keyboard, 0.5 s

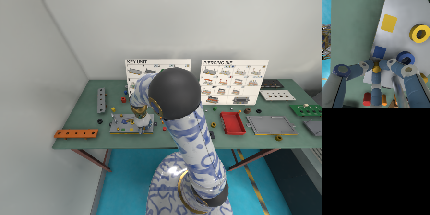R -101 649 348, 1 100 0, 24 0 97, 12, tips 0 -14 146, 13 7 146, -11 7 146. Base. Camera 687, 0 79 61, 100 0 0

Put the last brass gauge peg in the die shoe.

> z16 thumb 0 -11 1 index 10 6 1 middle -11 6 1
